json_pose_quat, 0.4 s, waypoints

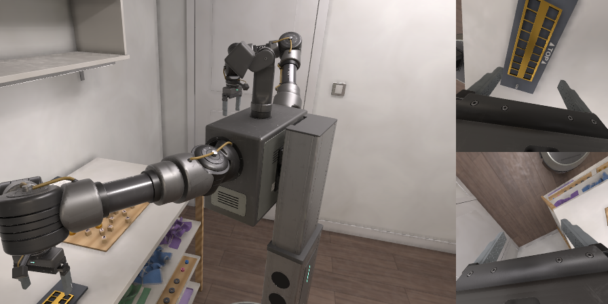R 418 -447 329, 0 0 -100, 0 100 0, 110. L 379 549 63, 0 -1 -100, 91 42 0, 110. Base. Camera -340 833 742, 47 -79 -39, -85 -53 4
{"right": {"position": [0.418, -0.447, 0.329], "rotation": [0.000, 0.000, 1.000, 0.000], "gripper": 0.110}, "left": {"position": [0.379, 0.549, 0.063], "rotation": [0.002, 0.539, 0.842, -0.002], "gripper": 0.110}, "base": [0.000, 0.000, 0.000]}

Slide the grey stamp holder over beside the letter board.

{"right": {"position": [0.419, -0.447, 0.329]}, "left": {"position": [0.347, 0.588, 0.045], "rotation": [0.000, 0.589, 0.808, 0.002]}, "base": [0.000, 0.000, -0.001]}
